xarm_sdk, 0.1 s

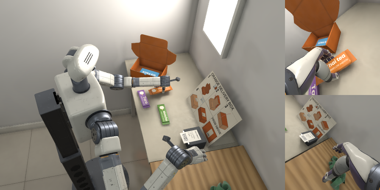R 397 -447 1086, 7 4 -100, 99 9 7, 96, tips 15 -12 123, 21 106 124, 4 106 125, -13 107 122, -28 104 102. L 645 221 831, 5 2 -100, -22 -98 -3, 49, tips 16 -14 124, 21 -78 125, 4 -78 125, -12 -77 121, -28 -74 109. Base. Camera -39 -800 2113, 31 60 -74, 89 -45 0
right.set_servo_cartesian([396.9, -446.9, 1086.5, 175.9, -1.8, 95.3])
right.set_gripper_position(850)
right.move_thumb(14.9, -12.0, 123.1)
right.move_index(21.1, 105.6, 124.2)
right.move_middle(3.9, 106.3, 125.3)
right.move_ring(-12.6, 106.7, 121.6)
right.move_little(-28.1, 104.4, 102.2)
left.set_servo_cartesian([644.7, 220.7, 830.6, -178.5, -2.6, -12.8])
left.set_gripper_position(431)
left.move_thumb(15.7, -14.3, 124.2)
left.move_index(21.3, -78.2, 125.1)
left.move_middle(3.5, -77.7, 125.5)
left.move_ring(-12.4, -77.0, 121.4)
left.move_little(-27.6, -74.2, 109.0)
base.move(0.0, 0.0, 0.0)

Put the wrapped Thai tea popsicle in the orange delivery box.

right.set_servo_cartesian([396.6, -446.4, 1086.8, 175.9, -1.8, 95.3])
left.set_servo_cartesian([639.5, 251.6, 873.6, -178.9, -2.9, -21.3])
left.set_gripper_position(298)
left.move_thumb(15.7, -35.9, 120.1)
left.move_index(21.1, -66.3, 123.2)
left.move_middle(3.7, -70.9, 124.3)
left.move_ring(-12.4, -73.4, 120.8)
left.move_little(-27.6, -74.0, 109.0)
base.move(0.1, 0.0, 0.0)
